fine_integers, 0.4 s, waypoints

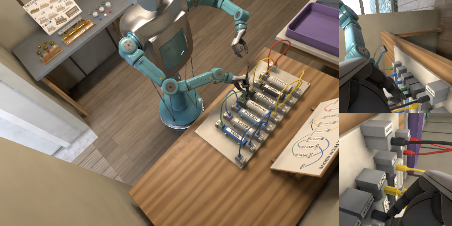R 592 104 99, 76 -14 -63, 19 98 2, 0, tips 12 39 124, 16 56 127, 6 45 64. L 435 282 169, 77 -13 -63, 17 99 0, 17, tips 15 -24 124, 15 -70 126, 6 -44 74. Base. Camera 870 -546 1147, -45 21 -87, 70 69 -20
59151,10381,9886,2267,22486,-864,0,1153,3880,12439,1587,5638,12684,645,4467,6395,43536,28235,16921,1871,22452,-946,1749,1492,-2420,12406,1530,-6981,12552,647,-4359,7381,0,0,0

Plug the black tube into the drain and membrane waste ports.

58726,10242,9886,2320,22628,-1065,1968,1453,2379,12439,1512,7368,12411,647,4359,7313,43629,28253,16854,1873,22466,-945,1777,1511,-2375,12390,1517,-6948,12550,641,-4331,7333,7,-73,-4
